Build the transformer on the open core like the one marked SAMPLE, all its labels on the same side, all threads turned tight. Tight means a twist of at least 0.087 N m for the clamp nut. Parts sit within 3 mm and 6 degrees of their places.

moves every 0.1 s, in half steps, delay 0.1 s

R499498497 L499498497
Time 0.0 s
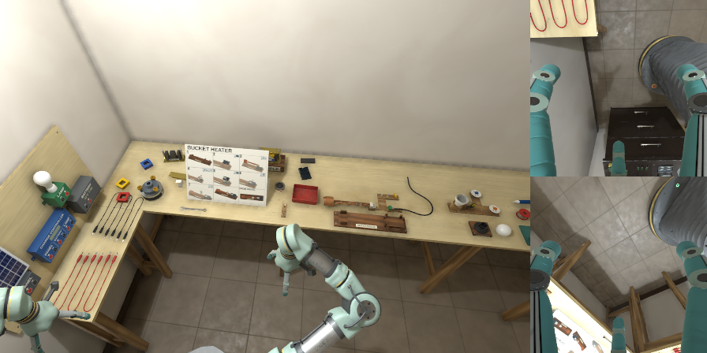C550 R509760359500600500407500464142t500418647i571541647m429541647e559728318 L326753312500600500593500536142t500582647i571459647m429459647e301714249

B502500499
B506500496
R501496498 B511500491
B518501486
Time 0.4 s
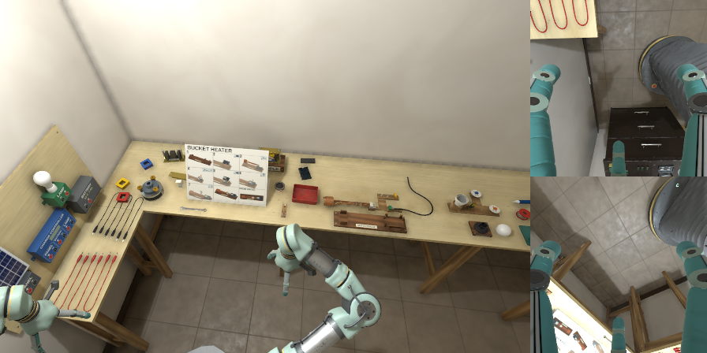C550 R509760360500600500407500464142t500418647i571541647m429541647e559728319 L326753313500600500593500536142t500582647i571459647m429459647e301714250

B524501481
B531501477
B536500473
B541500469
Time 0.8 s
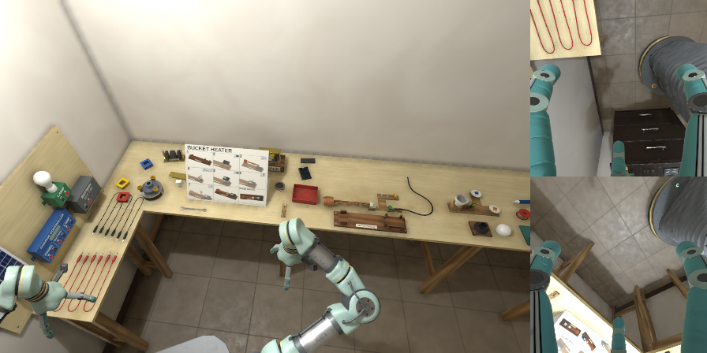C550 R512760365500600500405500469142t500418647i571541647m429541647e559728321 L326754329500600500595500531142t500582647i571459647m429459647e298714265

B545500465
B550500462
B554500459
B558500456
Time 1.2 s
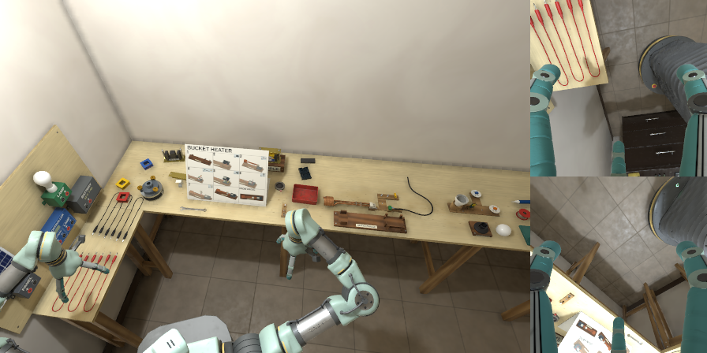C550 R517760374500600500402500479142t500418647i571541647m429541647e560728325 L328753356500600500598500521142t500582647i571459647m429459647e294714294

B561500453
B564500451
B565500450
B567500449
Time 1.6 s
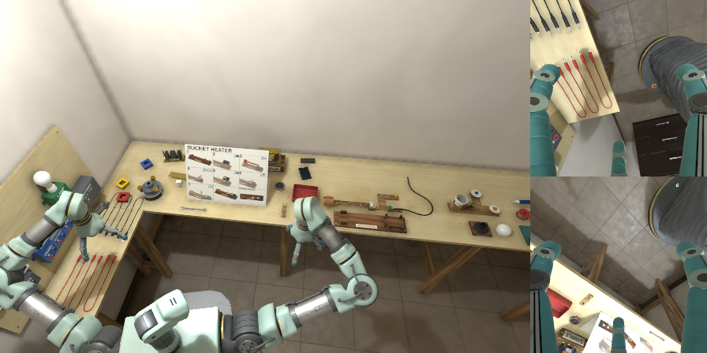C550 R525760386500600500400500492142t500418647i571541647m429541647e561728332 L336754393500600500600500508142t500582647i571459647m429459647e294714334

B567499449
B568499449
B567499449
B566500449
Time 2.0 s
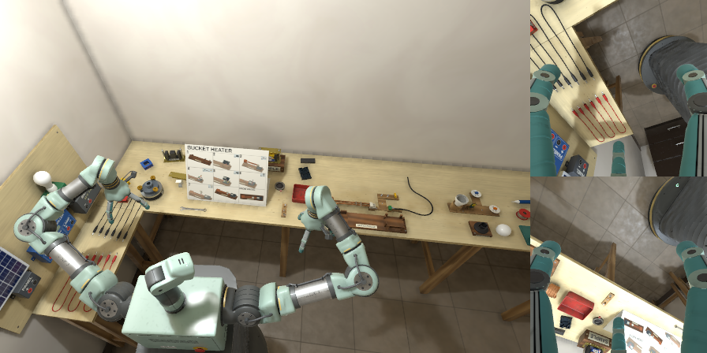C550 R535760397500600500400500506142t500418647i571541647m429541647e563728338 L349754430500600500600500494142t500582647i571459647m429459647e299714378

B564500450
B562500452
B560500455
B556500457
